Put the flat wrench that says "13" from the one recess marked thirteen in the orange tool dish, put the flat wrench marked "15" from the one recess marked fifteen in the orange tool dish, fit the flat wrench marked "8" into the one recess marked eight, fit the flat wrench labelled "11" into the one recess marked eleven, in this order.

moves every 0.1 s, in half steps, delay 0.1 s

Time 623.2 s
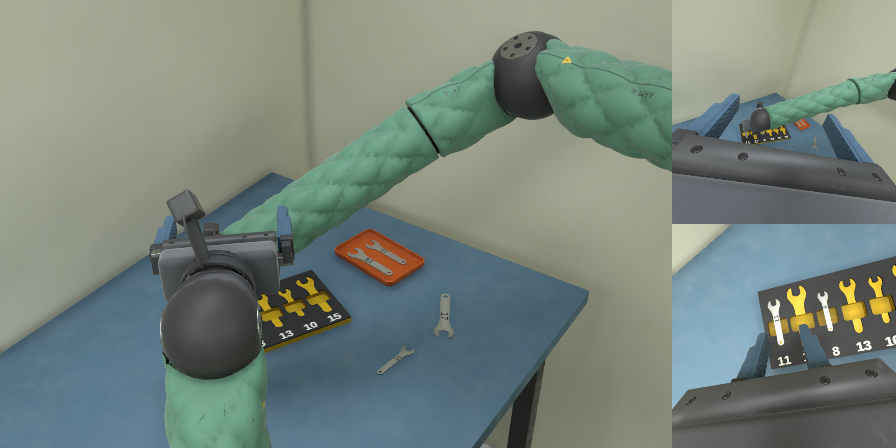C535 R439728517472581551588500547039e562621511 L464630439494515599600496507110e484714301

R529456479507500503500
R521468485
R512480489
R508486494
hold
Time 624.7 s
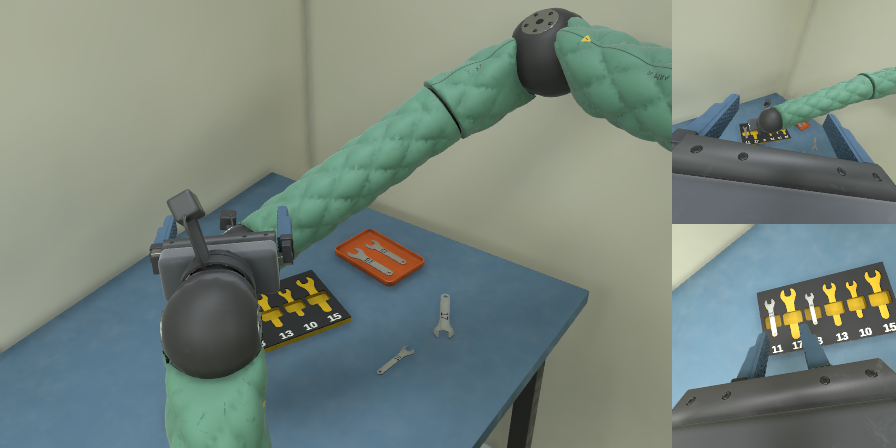C535 R445719513471579554588500547039e569615516 L464630439494515599600496507110e484714301

hold
hold
hold
hold
hold
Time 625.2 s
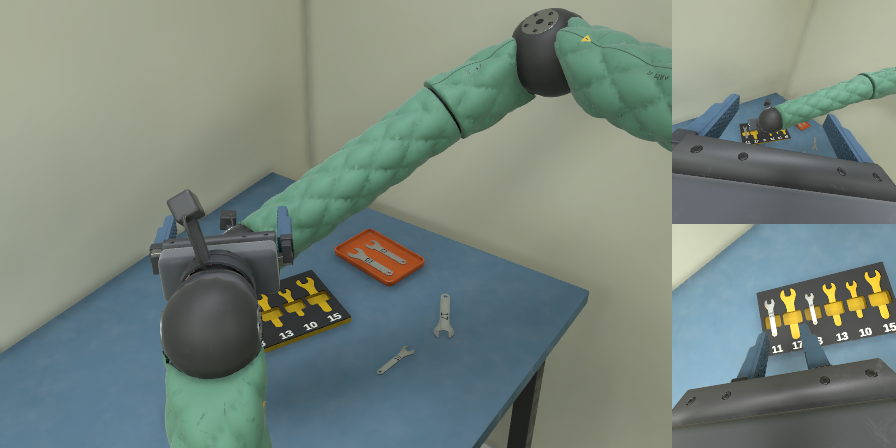C535 R445719513471579554588500547039e569615516 L464630439494515599600496507110e484714301

hold
hold
hold
hold
hold
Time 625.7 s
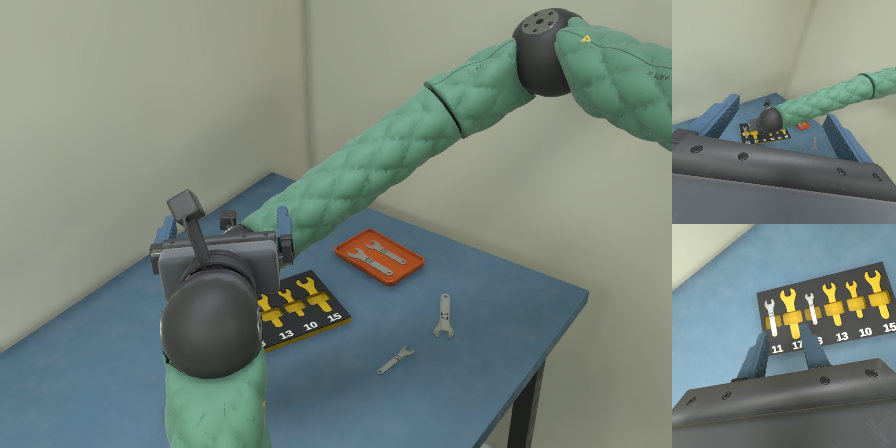C535 R445719513471579554588500547039e569615516 L464630439494515599600496507110e484714301

done
